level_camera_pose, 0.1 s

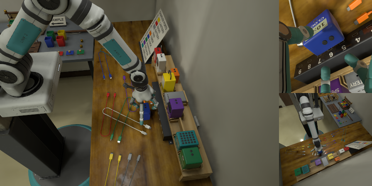R 41 801 564, 17 99 2, 98 -17 13, 70, tips 0 -43 146, 112 -36 130, 25 34 147, -25 35 146, -111 -36 131. Base. Camera 906, 1 78 63, 100 -1 0
R510700391517599502598483513070t500500500i500500500m500500500r500500500l500500500 B500500500

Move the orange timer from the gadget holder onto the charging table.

Ri501500499r500501500l499500499
